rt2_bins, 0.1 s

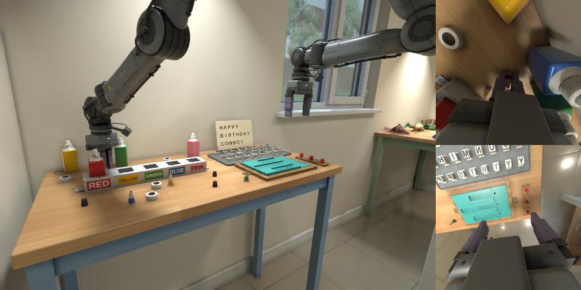R 219 -250 205, 0 0 -100, 0 -100 0, 94. L 461 427 15, 0 0 -100, 70 -71 0, 16. Base. Camera -357 476 269, 83 -51 -22, -52 -85 2

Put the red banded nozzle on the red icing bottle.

0 128 128 128 128 128 128 0 128 129 138 128 128 126 222 128 128 128
